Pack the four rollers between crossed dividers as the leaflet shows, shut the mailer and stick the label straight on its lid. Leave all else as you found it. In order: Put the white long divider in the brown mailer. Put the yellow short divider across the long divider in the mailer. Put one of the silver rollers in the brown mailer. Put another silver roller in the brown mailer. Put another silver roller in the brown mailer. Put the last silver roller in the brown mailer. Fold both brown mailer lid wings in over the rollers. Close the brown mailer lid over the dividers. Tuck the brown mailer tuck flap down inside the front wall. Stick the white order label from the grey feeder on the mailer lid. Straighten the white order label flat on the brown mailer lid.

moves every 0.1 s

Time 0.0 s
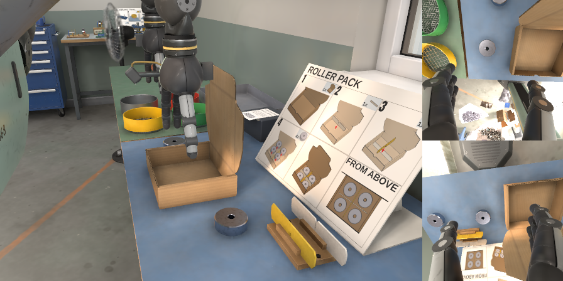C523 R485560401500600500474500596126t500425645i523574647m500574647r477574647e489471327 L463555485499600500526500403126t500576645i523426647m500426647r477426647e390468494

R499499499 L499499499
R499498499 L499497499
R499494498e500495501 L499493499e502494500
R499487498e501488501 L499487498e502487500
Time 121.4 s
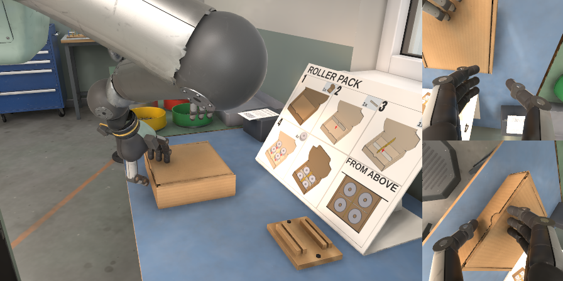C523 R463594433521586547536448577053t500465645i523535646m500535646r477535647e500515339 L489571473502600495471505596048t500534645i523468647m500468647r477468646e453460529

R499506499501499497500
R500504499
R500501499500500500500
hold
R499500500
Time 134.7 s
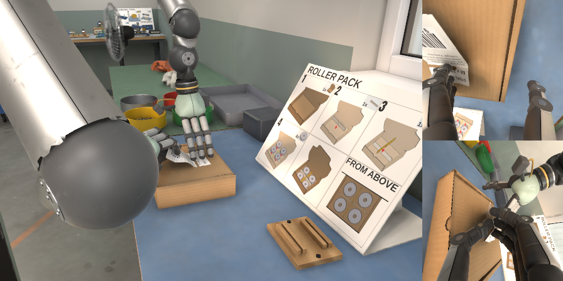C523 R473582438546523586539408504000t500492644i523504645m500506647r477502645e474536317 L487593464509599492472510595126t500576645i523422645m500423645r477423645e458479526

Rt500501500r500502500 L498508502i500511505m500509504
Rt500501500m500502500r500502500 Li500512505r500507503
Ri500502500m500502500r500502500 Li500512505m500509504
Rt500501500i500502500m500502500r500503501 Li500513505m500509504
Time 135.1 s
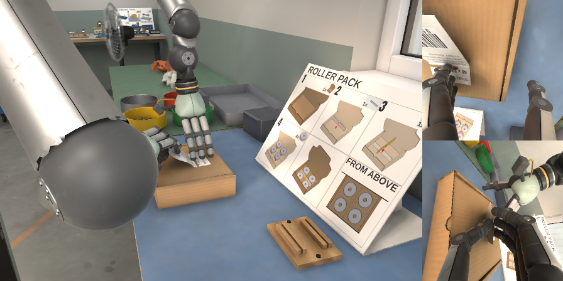C523 R473582437546523586539408504000t500492645i523507645m500509647r477505646e474536317 L487593464509599492472511595126t500576645i523423645m500424646r477425646e458479526

Ri500502500m500502500r500503501 Li500513505m500510504
Ri500503500m500502500r500503501 Li500514505r500506503
Ri500503500m500502500r500503500 Li500514505m500510504
Ri500503500m500502499r500503500 Li500514505r500506502
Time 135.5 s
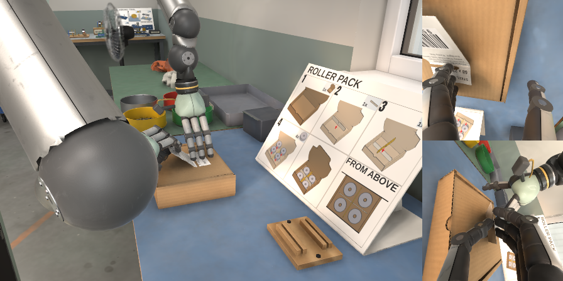C523 R473582437546523586539408504002t500492645i523510645m500511647r477508646e474536317 L487593463509599491472511595126t500575645i523424646m500425646r477426647e458479526

Ri500503500m500502499r500503500 Li500515505m500510504
Rt500500499i500504501m500502500r500504501
Ri500504501m500503500r500504501 Li500515505m500510503
Ri500504501m500503500r500504501 Li500515505m500510503
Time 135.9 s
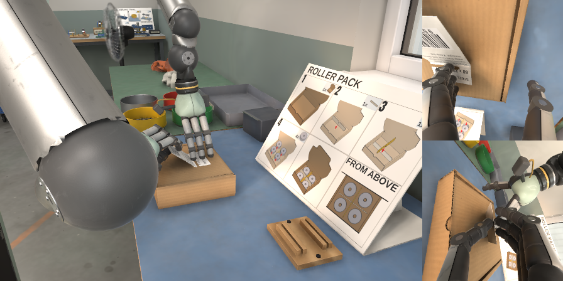C523 R473582437546523586539408504005t500491645i523514645m500513646r477512647e474536317 L487593463509599491472511595126t500575645i523425646m500425647r477427647e458479526

Ri500504500m500503500r500504500 Lm500510503
Ri500504500m500504500r500504500 Li500515505m500510503
Ri500504501m500504501r500504501 Li500516505
R500500500i500504501m500504501r500505501
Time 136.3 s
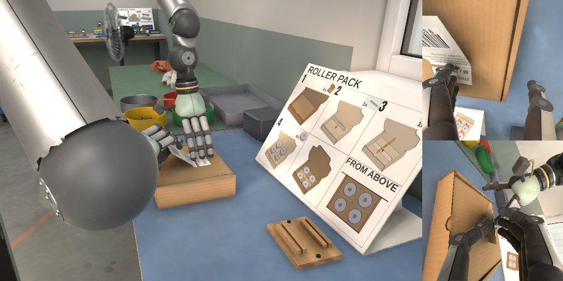C523 R473582437546523586539408504009t500491645i523519646m500518647r477517648e474536317 L487593463509599491472511595126t500575645i523425646m500426646r477427647e458479526

Ri500504501m500504501r500505501 Lr500504501
Rt500501500i500504500m500504500 Li500516505
Rr500504500
Ri500504500m500503500r500504500
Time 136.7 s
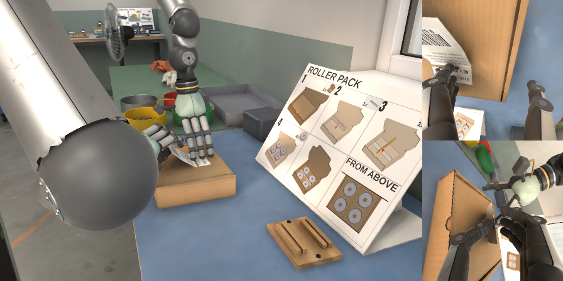C523 R473582437546523586539408504013t500492645i523523646m500522647r477522648e474536317 L487593463509599491472511595126t500575645i523425646m500426646r477427647e458479526

Ri500504500m500504500r500504500 Lr500503502
Ri500504500m500504500r500504500 Li500517506m500510504
R498499500i500506500m500506500r500505500
R496499499 Lr500503501
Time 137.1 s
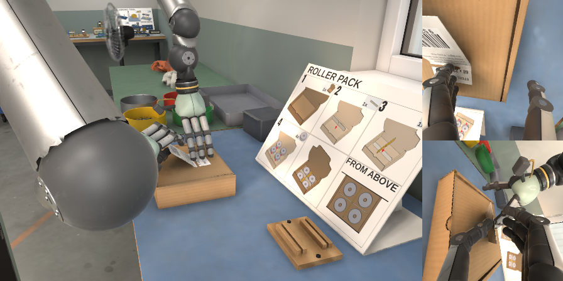C523 R473582437546523586539408504018t500491645i523529647m500527647r477527648e474536317 L487593463509599491472511595126t500575645i523425646m500426647r477426647e458479526

R493500498
R491499498 Li500518506
R488498497500500500500
R483498495 Li500518505
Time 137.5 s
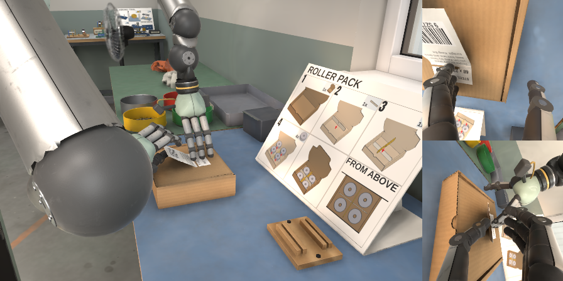C523 R471583436547523585538408504025t500486647i523531647m500529647r477528648e472537316 L487593463508599491472511595126t500575645i523425646m500426647r477427647e458479526

R478496490 Li500519505r500502501
R475493483
R482490474e485489474
R496486463r500501500
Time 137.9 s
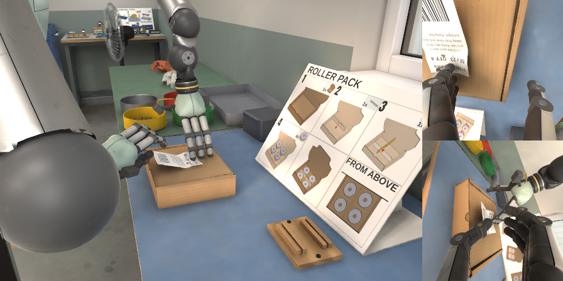C523 R463580427546523586539408504021t500491645i523531647m500529647r477528648e467535310 L487593463509599491472511595126t500575645i523426646m500427647r477427647e458479526

R506484457m500501500r500502499e489462456 Lm500509503r500502500
R510483455e486455455
R509484458m500502500r500502499e488455462
R507486463
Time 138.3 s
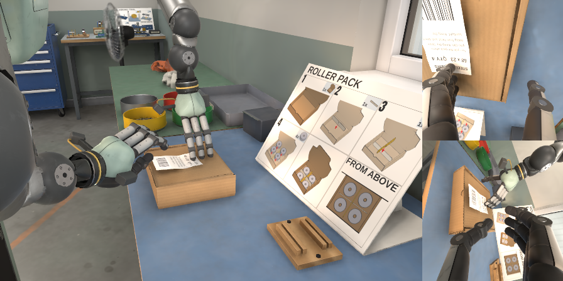C523 R467573407546523586539408504021t500492645i523531647m500530647r477530647e462517291 L487593463508599491472511595126t500575645i523427646m500427647r477427647e458479526

R506489471 Lr500501501
R505491480 Li500517506m500508502
R502495489
R501498496 Li500517506r500501500
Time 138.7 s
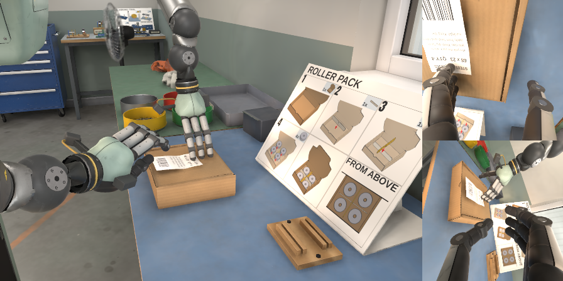C523 R469570399546523586539408504022t500492645i523531647m500531647r477531647e458505284 L487593463508599491472511595126t500575645i523426647m500427647r477426647e458479526

Lm500507502r500501500
hold
hold
Li500517505m500506503
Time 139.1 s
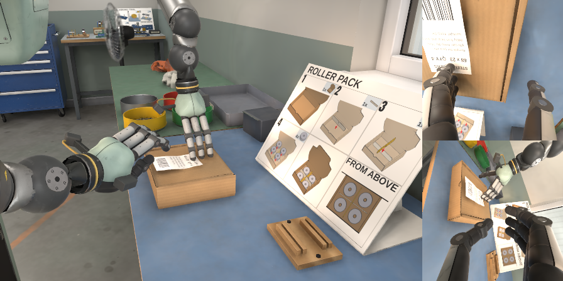C523 R469570399546523586538408504022t500492645i523531647m500531647r477531647e458505284 L487593463508599491472511595126t500575645i523426647m500427647r477426646e458479526

L497509504
L492508503r500501501
L487508501507499502500
R499499501 L483508500506500503500m500506502
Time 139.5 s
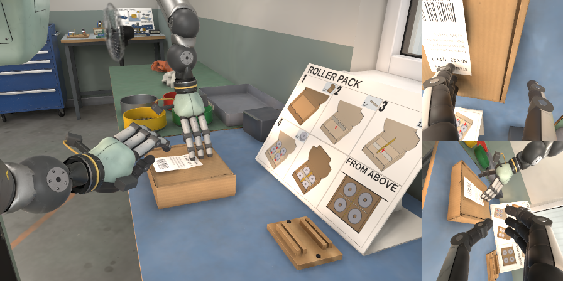C523 R470570399546523586539408504022t500492645i523531647m500531647r477531647e458505284 L486593463508599492470511595126t500575645i523426647m500427647r477426647e458479526

L479508499505501504500
L477508504i500517505
L476507509506502504500m500505502
L478507514505502504500
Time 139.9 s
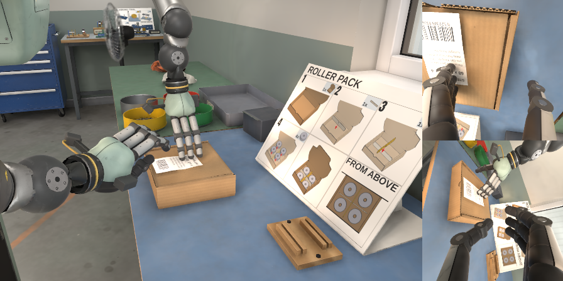C523 R469570399546523586539408504022t500492645i523531647m500531647r477531647e458505284 L479593464506599492469510595126t500575645i523426647m500426647r477425647e456479528

L481508514505502505500
L489508504504502507500m500506502
L496507493503503509500i500517505
L500508484503503507500r500504501
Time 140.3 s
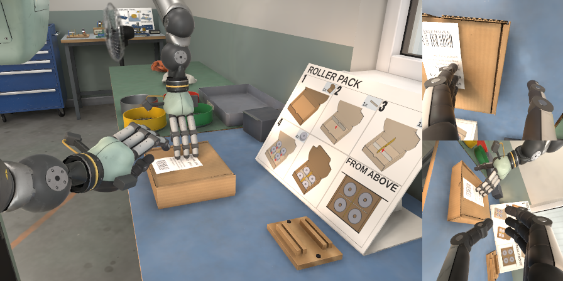C523 R469570400546523586538408504022t500492645i523531647m500531647r477531647e458505284 L477592464499599489469510595126t500575645i523432649m500430648r477426647e455479529

L501508478
L501509477i500507502m500501500
L501508477507501501500i500503502m500499500
L497508483508500497500i500500501m500497499r500499500
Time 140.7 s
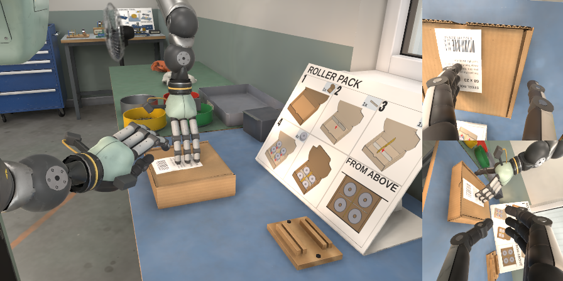C523 R469570400546523586538408504022t500492645i523531647m500531647r477531647e458505284 L479592455499599489470510595126t500576645i523436650m500431648r477428647e460481523

L493508488509500493500i500498501m500497499
L487507491508500494500i500497500m500497499
L483507492507500496500i500497500m500497499r500499500
L479506494506501498500i500499500m500497499
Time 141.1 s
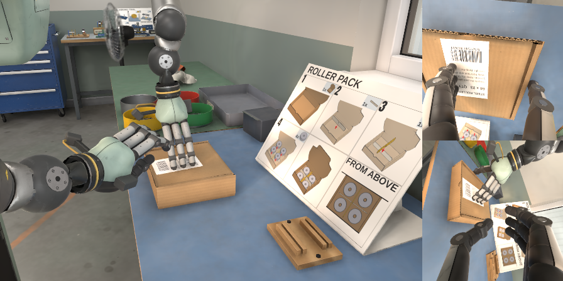C523 R469570399546523586539408504022t500492645i523531647m500531647r477531647e458505284 L475593451508599493470509595126t500575645i523427647m500426647r477426647e462482520

L475506495505501499500i500501500
L475506500505501499500
L478506507r500501500
L483506515i500508503
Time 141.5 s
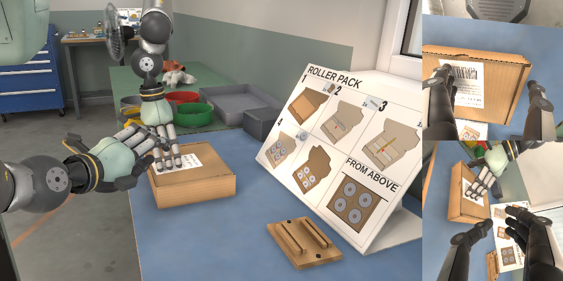C523 R469570399546523586539408504022t500492645i523531647m500531647r477531647e458505284 L467593451510599495470508595126t500576645i523420644m500422645r477424646e463484519

L488506522i500510504m500504502
L490506526i500512505m500506502r500504501
L491506527i500514505m500508503r500505502
L492506525i500516506m500509503r500506502
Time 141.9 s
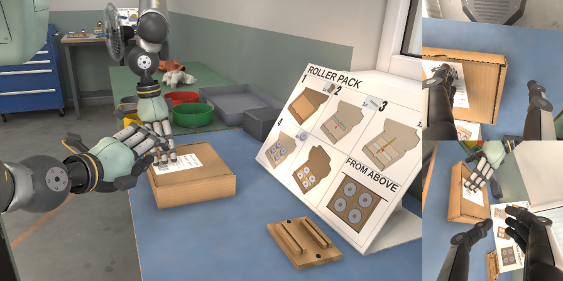C523 R469570399546523586539408504022t500492645i523531647m500531647r477531647e458505284 L463594460510599494471509595126t500576645i523419644m500421644r477423645e457484527

L493506522i500517506m500510504
L495506515i500518507m500511504r500507503
L496506509i500519507m500511505r500507503
Li500520507m500512505r500508503
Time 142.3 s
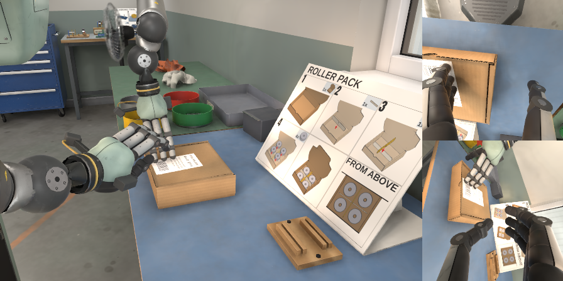C523 R469570399546523586539408504022t500492645i523531647m500531647r477531647e458505284 L463594463510599493471510595126t500576645i523420644m500422645r477424645e453484532

Li500522507m500513505r500508503
L497505507i500522507m500513505r500508503
L498495507i500523507m500514505r500508503
L499483506i500522507r500507503
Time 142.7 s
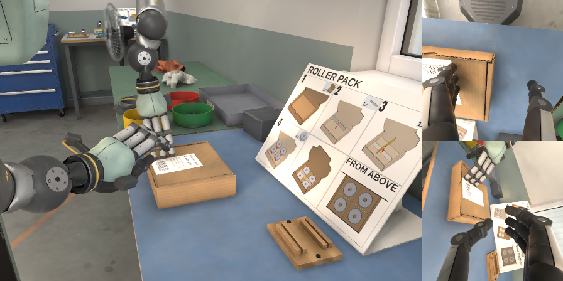C523 R469570400546523586539408504022t500492645i523531647m500531647r477531647e458505284 L462591465510599495471508595126t500576645i523435649m500432649r477430648e452483532

L506470506504500502500m500507502r500501501e508472492
L512460507503501503500i500496499m500495498r500496499
L516458510502501504500i500486496m500492497r500495498
L517460512502500505500i500485496m500492498
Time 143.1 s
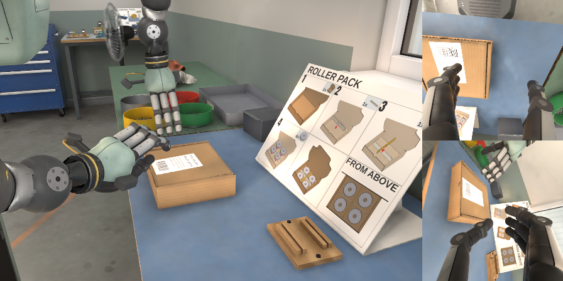C523 R469570399546523586539408504022t500492645i523531647m500531647r477531647e458505284 L468575468505600498471503596126t500576645i523433649m500429648r477427647e452469533

L516465511501500504500i500490497m500495499
L513471509501500503500m500498499
L508480507501500502500i500498499e496483500
L506486504
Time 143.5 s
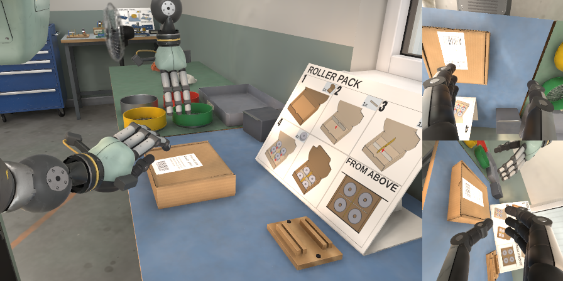C523 R469570400546523586539408504022t500492645i523531647m500531647r477531647e458505284 L474564472501600499471501596126t500576645i523427647m500427647r477426647e449460533

L503493502500500501500
hold
hold
hold
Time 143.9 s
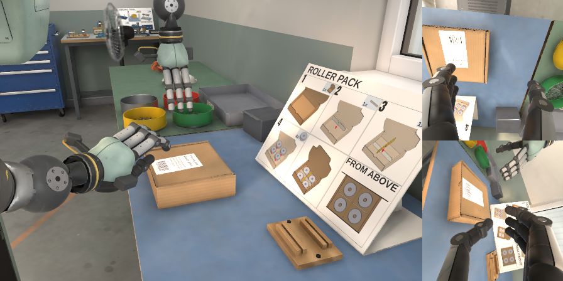C523 R469570400546523586539408504022t500492645i523531647m500531647r477531647e458505284 L474563472500600499471501596126t500576645i523426647m500426646r477426647e448458533

hold
hold
L498500500
hold
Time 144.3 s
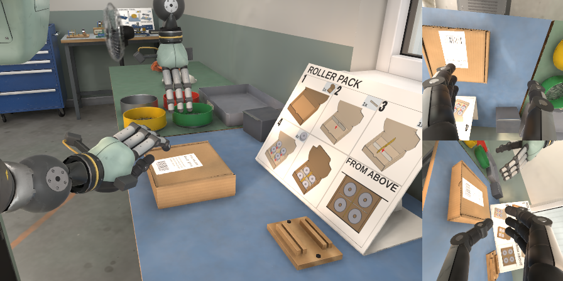C523 R469570400546523586539408504022t500492645i523531647m500531647r477531647e458505284 L474563472500600499471501596126t500576645i523426647m500426646r477426647e448458533

hold
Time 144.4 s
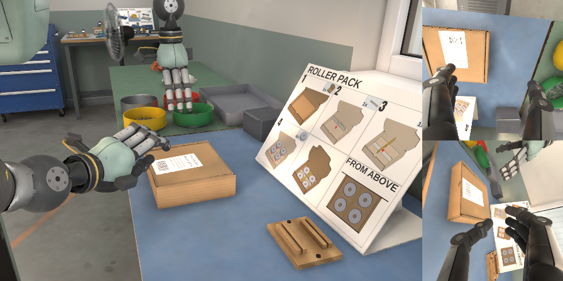C523 R469570400546523586539408504022t500492645i523531647m500531647r477531647e458505284 L474563472500600499471501596126t500576645i523426647m500426646r477426647e448458533

hold
hold
hold
hold
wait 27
done
